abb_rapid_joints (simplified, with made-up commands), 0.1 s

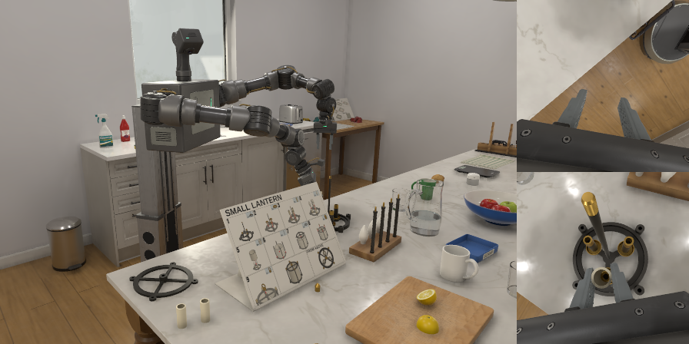R joints 84 -16 -118 60 -54 -21 -22, 627 97 117, 51 8 -86, 16 -99 0, 25. L joints 109 39 -121 78 -75 18 -135, 589 402 270, 0 0 -100, -99 -13 0, 50. Torso joints 928. Base. Camera 903 -1518 683, -31 91 -27, 95 32 0
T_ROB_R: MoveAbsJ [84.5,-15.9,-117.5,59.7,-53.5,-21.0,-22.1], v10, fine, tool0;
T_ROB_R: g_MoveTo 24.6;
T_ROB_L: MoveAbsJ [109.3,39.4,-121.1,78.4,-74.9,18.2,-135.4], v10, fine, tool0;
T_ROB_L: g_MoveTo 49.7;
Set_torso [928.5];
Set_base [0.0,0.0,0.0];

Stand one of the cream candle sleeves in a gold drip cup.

T_ROB_R: MoveAbsJ [82.9,-15.7,-116.2,58.4,-53.5,-22.4,-24.1], v80, fine, tool0;
T_ROB_R: g_MoveTo 0.3;
T_ROB_L: MoveAbsJ [109.2,39.4,-121.1,78.4,-74.8,18.1,-135.4], v20, fine, tool0;
Set_torso [930.7];
Set_base [-0.1,0.0,0.0];
